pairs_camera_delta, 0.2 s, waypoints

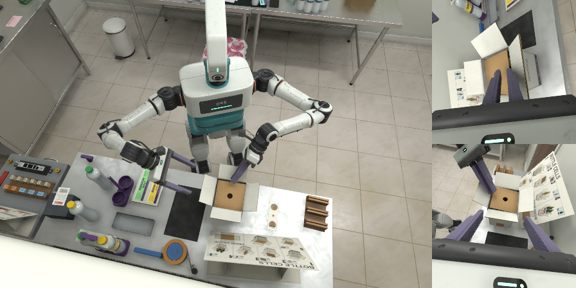R -103 136 1029, 72 42 56, -14 87 -47, 101. L 79 153 1136, -49 77 41, 15 -39 91, 14. Base. Camera 1315, -2 -48 -88

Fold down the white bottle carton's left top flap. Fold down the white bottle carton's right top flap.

R: position x=+0 y=+10 z=+18 rotation rx=-0.2 ry=-0.3 rz=-0.3 grip=-40 | L: position x=+9 y=-28 z=-30 rotation rx=-0.1 ry=+0.0 rz=+0.0 | base forward=+0 left=+0 turn_left=+0.0
